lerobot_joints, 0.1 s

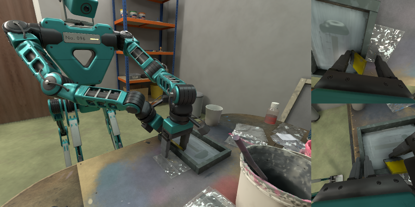R joints 49 -16 -52 43 -118 59 -54, 485 217 28, 0 67 -74, 100 0 0, 13. L joints 60 10 -46 39 -135 93 18, 579 184 17, -10 -1 -99, 0 -100 1, 74. Torso joints 32. Camera 905 -112 344, -79 51 -34, 54 84 2
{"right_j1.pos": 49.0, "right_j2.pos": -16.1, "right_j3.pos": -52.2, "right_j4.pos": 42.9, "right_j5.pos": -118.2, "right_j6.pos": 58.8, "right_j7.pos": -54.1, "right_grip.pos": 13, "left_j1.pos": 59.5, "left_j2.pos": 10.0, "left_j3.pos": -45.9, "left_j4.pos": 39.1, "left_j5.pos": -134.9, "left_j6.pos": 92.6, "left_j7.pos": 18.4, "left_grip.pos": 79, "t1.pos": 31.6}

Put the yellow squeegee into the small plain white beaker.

{"right_j1.pos": 49.0, "right_j2.pos": -16.2, "right_j3.pos": -52.2, "right_j4.pos": 42.6, "right_j5.pos": -118.1, "right_j6.pos": 58.8, "right_j7.pos": -54.3, "right_grip.pos": 0, "left_j1.pos": 60.4, "left_j2.pos": 9.7, "left_j3.pos": -48.8, "left_j4.pos": 38.9, "left_j5.pos": -132.4, "left_j6.pos": 92.0, "left_j7.pos": 19.8, "left_grip.pos": 79, "t1.pos": 32.2}
